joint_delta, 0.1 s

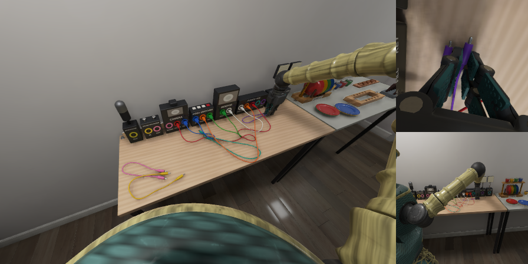R joints 124 32 23 78 -48 -57 82, 877 -414 871, 2 -4 -100, -91 -41 0, 10. Torso joints 564. Base. Head 5 46. Camera 131 5 1414, 70 6 -72, 8 -100 0

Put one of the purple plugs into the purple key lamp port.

R518502503499504479491490
